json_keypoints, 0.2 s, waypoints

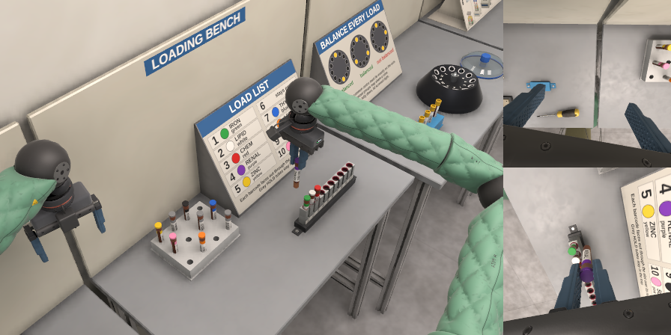R 708 -479 233, 0 1 -100, 99 15 0, 17. L 733 100 329, 0 0 -100, 0 -100 0, 110. Camera 20 192 1142, 57 -43 -70, -60 -80 0
{"right": {"points": [708.5, -479.6, 353.1, 690.1, -481.5, 233.1, 726.2, -476.1, 233.1]}, "left": {"points": [733.0, 99.8, 448.6, 732.9, 35.0, 328.4, 732.8, 165.0, 328.7]}}

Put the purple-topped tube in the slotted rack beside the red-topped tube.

{"right": {"points": [693.5, -539.1, 350.0, 680.5, -541.6, 230.0, 707.4, -535.9, 230.1]}, "left": {"points": [732.9, 99.8, 448.6, 732.8, 35.0, 328.5, 732.8, 165.0, 328.7]}}
